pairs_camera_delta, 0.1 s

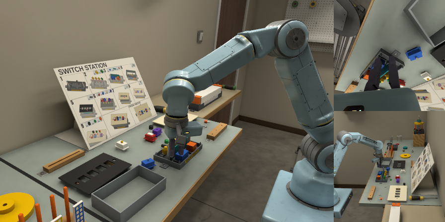R 20 120 739, -6 93 35, -95 6 -32, 17. Camera 437, 5 -94 -34

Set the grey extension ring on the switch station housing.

position x=-26 y=+16 z=-46 rotation rx=-1.5 ry=+18.3 rz=+6.7 grip=-4
